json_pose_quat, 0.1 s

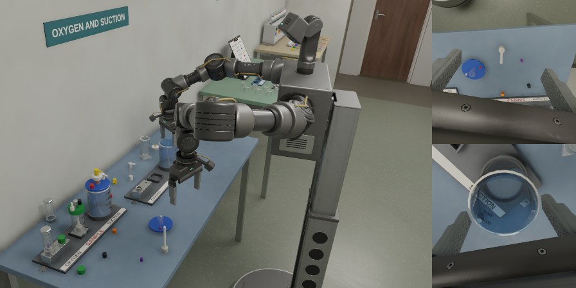R 653 -239 166, 0 0 -100, 78 -63 0, 98. L 390 381 306, 0 0 -100, 43 90 0, 110. Base. Camera 108 1420 1052, 16 -87 -46, -98 -21 6
{"right": {"position": [0.653, -0.239, 0.166], "rotation": [0.001, -0.902, -0.431, -0.001], "gripper": 0.098}, "left": {"position": [0.390, 0.381, 0.306], "rotation": [0.002, 0.220, 0.976, -0.001], "gripper": 0.110}, "base": [0.000, 0.000, 0.000]}

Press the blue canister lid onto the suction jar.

{"right": {"position": [0.652, -0.240, 0.170]}}
